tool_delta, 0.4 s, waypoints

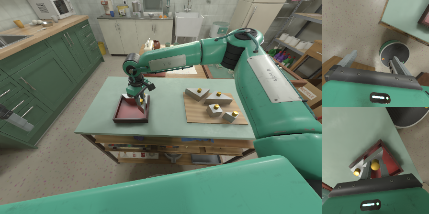R -108 423 401, 0 100 0, -48 0 -88, 25. L -487 305 165, 0 100 0, 99 0 15, 110. Base. Camera 554, 0 76 65, 100 0 0

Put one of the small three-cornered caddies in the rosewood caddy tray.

R500500509500500499475 L500501500500500500500 B500500500
